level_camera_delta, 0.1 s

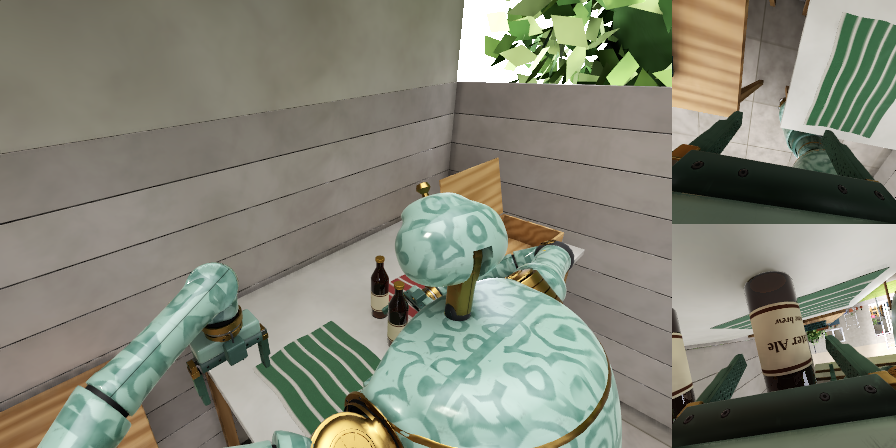R 147 736 812, -84 37 -39, 42 -2 -91, 110. L -212 534 457, 0 100 1, 77 -1 64, 110. Base. Camera 827, -2 44 90, 100 5 0

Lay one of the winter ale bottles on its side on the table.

R497501499500500500500 L500500500
